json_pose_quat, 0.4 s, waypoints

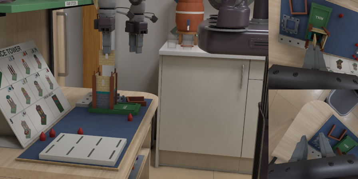R 420 -238 208, 1 0 -100, -76 65 -1, 32. L 485 6 239, -1 1 -100, -10 99 1, 3. Base. Camera 112 1452 467, 18 -95 -25, -98 -19 2
{"right": {"position": [0.420, -0.238, 0.208], "rotation": [0.004, -0.421, 0.907, -0.003], "gripper": 0.032}, "left": {"position": [0.485, 0.006, 0.239], "rotation": [0.003, 0.052, -0.999, -0.004], "gripper": 0.003}, "base": [0.000, 0.000, 0.000]}

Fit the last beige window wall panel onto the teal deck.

{"left": {"position": [0.489, -0.013, 0.230], "rotation": [0.004, 0.022, -1.000, -0.003], "gripper": 0.000}}
